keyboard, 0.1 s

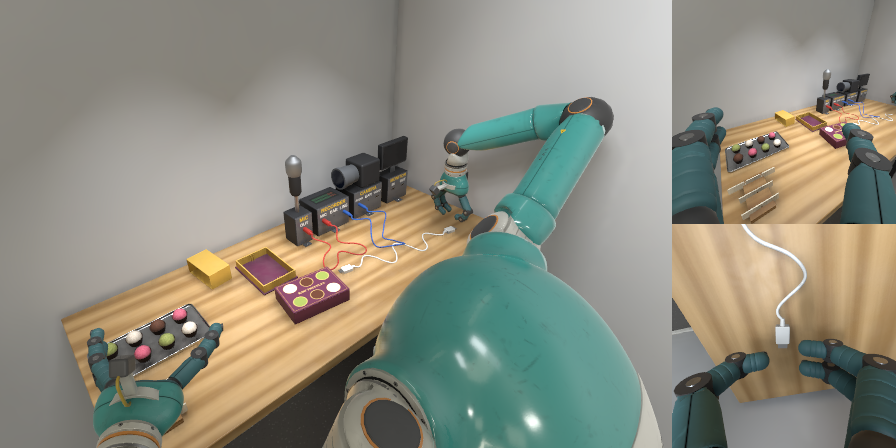R 328 615 1018, 7 100 7, -53 -2 85, 28, tips 0 -23 129, 12 22 130, -12 23 130. L -249 412 378, -20 7 98, 98 8 20, 126, tips 0 75 145, 12 -74 147, -12 -74 147. Base. Camera 669, -1 53 85, 100 2 0

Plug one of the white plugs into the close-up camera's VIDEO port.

R> f7 x1
